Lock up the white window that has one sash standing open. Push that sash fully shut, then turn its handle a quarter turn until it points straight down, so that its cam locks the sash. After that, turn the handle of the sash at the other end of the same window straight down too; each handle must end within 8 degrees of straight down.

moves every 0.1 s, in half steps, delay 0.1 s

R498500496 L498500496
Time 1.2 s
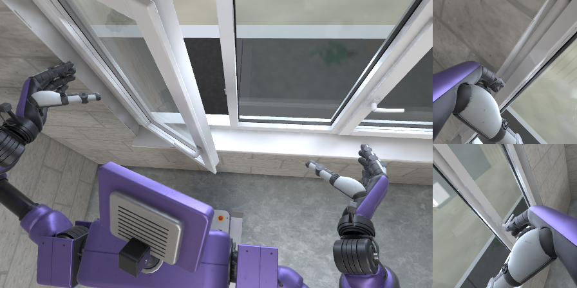C568 R585727323469547582595514528168t526482716i537682718m507683719r478684713l451681680e612757155 L362696391569542559568490427168t526518716i537318718m507317719r478316713l451319680e240733320

Lt512493502i500494498m500498500
Lt564454501i503474488m500484498r499493498l500499499
Lt601402477i507449469m500460492r498479493l495492495
Lt588358441i509441458m500440479r494449474l489483488
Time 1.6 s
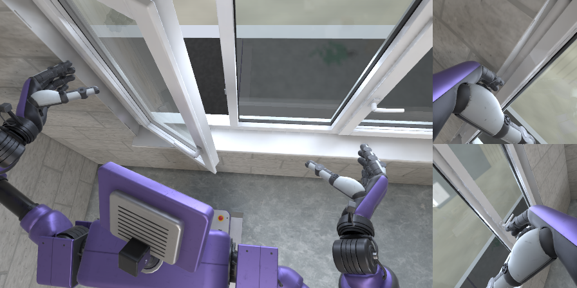C568 R585727323469547582595514528168t526482716i537682718m507683719r478684713l451681680e612757155 L362696391569542559568490428153t591476717i540295709m507299717r477308710l451320681e240733320

Lt518350418i507458466m501436465r493449471l482468473
Lt469393436i504472475m501464477r494458469l484472473
R497496499 Lt460446468i504479479m501471478r497480482l489481481
L470496511t481485493i504481479m501471475r498489489l495492491
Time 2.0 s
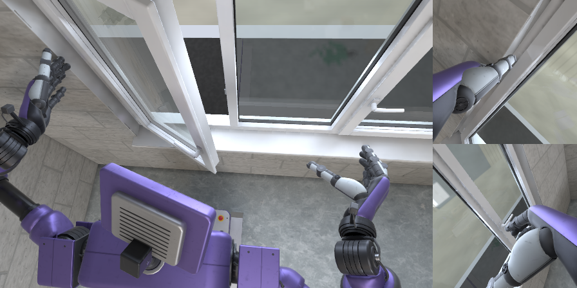C568 R586728323468547582595514528168t526482716i537682718m507683719r478684713l451681680e612757155 L366696389571542557566488426031t605323632i544269691m507263706r470251675l433291657e241732321

Lt492496499i504479477m501468471l498495494
Rt512507502i500506498m500502500 Lt497499500i504477474m501465467l500500499
Rt564546501i503526488m500516498r499507498l500501499 Lt498498498i504477473m501463463l500500499
Rt601598477i507551469m500540492r498521493l495508495 Li504477472m501463462l500501500
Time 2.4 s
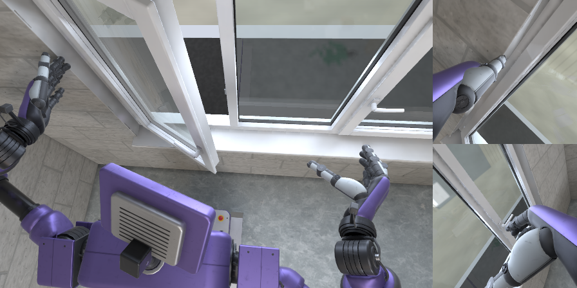C568 R587728322469547582595514528168t547492719i537689716m507687719r478685712l451681680e612757155 L367696388572542555565487425032t597319631i545264687m508257702r469246671l432291657e241732321

Rt588642441i509559458m501560479r494551474l489517488 Li504477471m501462460l499494492
Rt518650418i507542466m501563465r493551471l482532473 Li504479473m500462458
Rt469607436i503520481m501535476r494542469l484529473 Li504480474m500461455
Ri501507492m500518484r497520482l489519481 Li504481475m500460452
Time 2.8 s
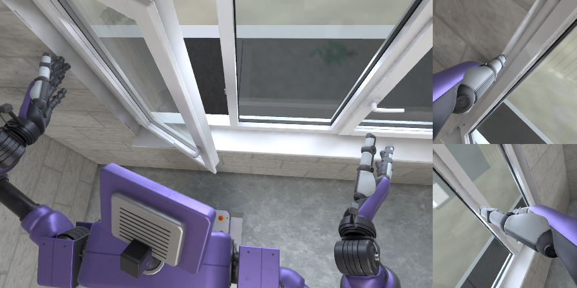C568 R587728322469547583595514527060t620665640i546742680m508759688r471743682l436705662e612756155 L368696387573542554564486424036t597318630i545260682m508253698r469246671l431289655e241733321

Rt481515492i501504496m500509491r498511489l495507491 Lt501501500i505482475
Rt492504499i501503496r499505495l498504495 Lm500460452
R498500505500498496500i500501498 L456494519511492508500t500500501i505484477
R510508511498498492500l499503496 L461486511516498510500i504481475
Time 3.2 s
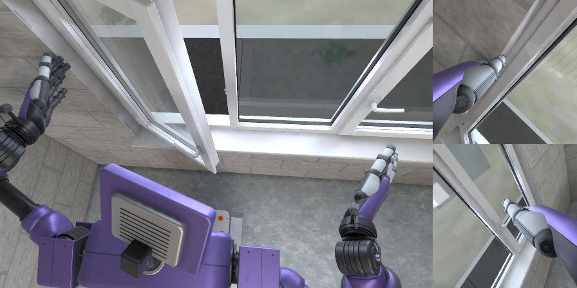C568 R587728322469547582595513528048t598681631i546742681m508768679r469754671l430714651e612757155 L368696387574542553563486423039t598319630i545257675m506250696r469246671l431289655e241733321

R525518514497496486500t500501499i501509489 L468476499523506510500i505482477m502463455
R541528517497496481500 L477466487530514514500i506482476m506465456
R549534515496496480500 L486458473536520517500i506486482m508466455
R551538512496500480500t501500499 L497456463542522519500i505490488m515467454
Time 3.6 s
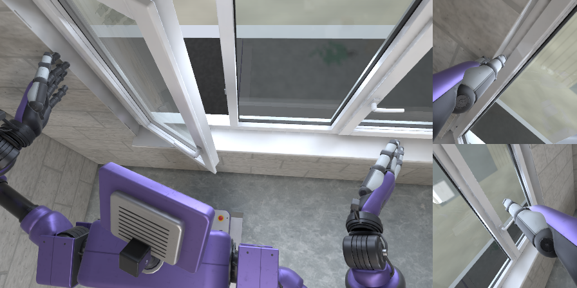C568 R596734327469553579594503534049t598682631i546745677m508768679r469754670l430715649e610761152 L370691382581537546551496414055t597318631i549241655m503233680r469246671l432289655e236738315

R553540511497502477500t500500499 L503464458541522517500i502497498m510474459
R549542511497502477500t499500500e516490517 L507466449537520514500i497508514m507481465
R548546509496502480500 L515468442533520512500i496510516m502488476
R550550510496502480500 L527472439531520508500i496510514m500496491e486520478
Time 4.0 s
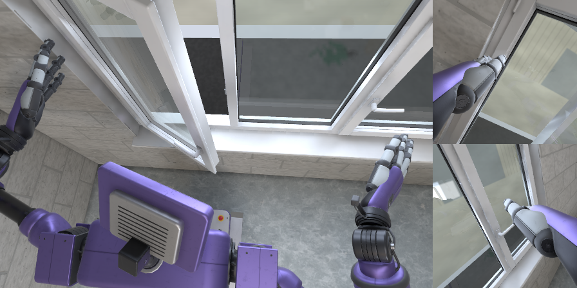C568 R606744330475559577592489539049t597682630i546746676m508768679r469754670l430715649e607763149 L374684372586536537531522407067t597318631i548244663m513206635r469246671l432289655e230744307

R549552511498502479500 L533476438528524506500i498505507m496513525
R544552511498500479500 L532478436528526506500m495518534
R541552510495500478500 L528482438528526506500m495516526
R540556511495500478500 L530484437527526504500m498508511
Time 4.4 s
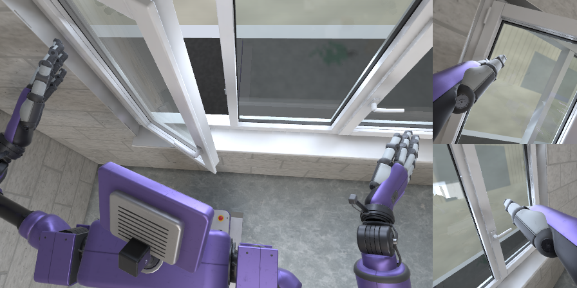C568 R616755334481564574587475543049t597682630i546746676m508768679r469754670l430715649e605763146 L382680359589536528511543410055t597318631i547249669m509226672r469246671l432289655e227747302

R540558511497500477500e528498528 L535488437525526505500
R537560510497500477500e530500532 L535490437526526507500
R534560509496500475500e533502537 L535494438526526507500m500498497
R530560509494498476500e536506538 L535498438528526506500
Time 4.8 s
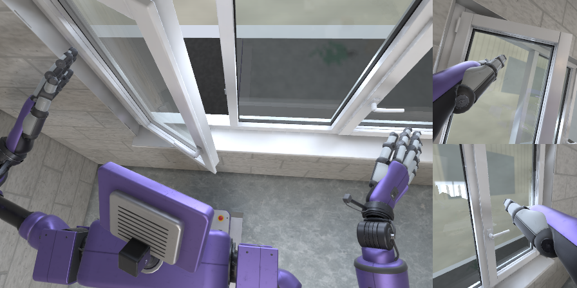C568 R625768338491568572579461547049t597682630i546746676m508768679r469754670l430715649e604764146 L390679346591538518491560420051t597318631i547249670m508233681r469246671l432289655e226750301

R532558510494498476500e537510537 L538504444526526507500m500498497
R541554513494498476500 L541508445527526508500m500496495
R546552514495498478500 L544514450527526508500
R545552517495496478500 L546518453527526508500
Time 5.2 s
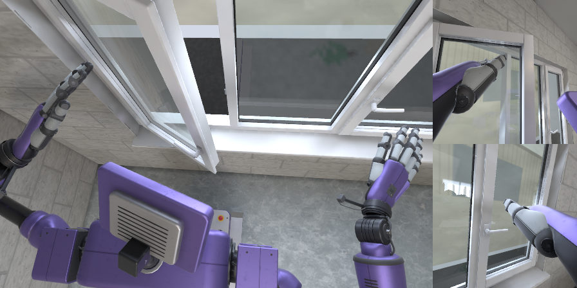C568 R633780341500572570569449552049t597682630i546746676m508768679r469754670l430715649e606765147 L398682335590543510472573438051t597318631i546249670m508234682r469246671l432289655e228752307

R545552517497496477500 L547524460526524511500m500497496
R545550517496496475500 L549530465525524514500m500497496
R547550516497498477500 L555536471525524514500
R545552517495498478500 L559540478525522514500m500497496e555524584
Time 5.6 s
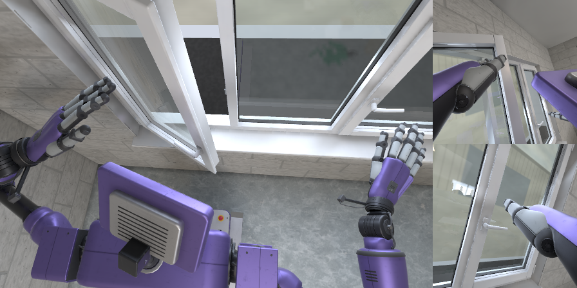C568 R644791345510572568556439556049t597682630i546746676m508768679r469754670l430715649e609768151 L409689328586551505454580461051t597318631i546249670m508234683r469246671l432289655e237754321

R543552518494496476500 L561546486525520514500
R545550517496496475500 L564548493526520516500m500495494
R542546516497496477500 L564548501524518515500m500495494
R538542516497498481500 L560550507519516515500m500495494
